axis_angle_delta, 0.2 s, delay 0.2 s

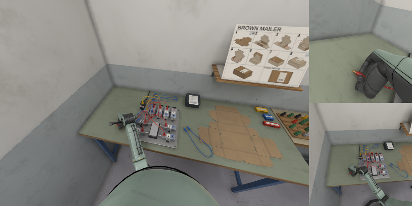R 560 343 -2, -12 31 -94, 93 36 0, 1, tips 22 40 128, 24 67 131, 8 53 81, -14 49 72. Base. Head 7 46. Camera 110 9 755, 69 8 -72, 11 -99 0

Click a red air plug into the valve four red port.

position: 1.3 -0.7 4.4; rotation: -0.35 -0.58 0.74 4.7; gripper: 0.0; thumb: 0.0 0.3 -0.1; index: 0.0 -0.3 -0.2; middle: 0.0 0.1 -0.3; ring: 0.0 0.2 -0.3
base: 0.0 0.0 0.0
